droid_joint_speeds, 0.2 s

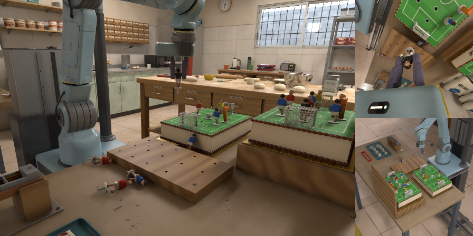R joints 5 8 26 97 -26 95 34, 434 142 230, -9 8 -99, 66 75 -1, 21. Torso joints 436. Base. Camera 864 -382 286, -62 73 -27, 76 65 1

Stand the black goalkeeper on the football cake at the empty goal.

[-0.20, 0.03, -0.08, 0.01, 0.20, -0.30, 1.38, 0.82, 0.000, 0.000, 0.000, 0.00]
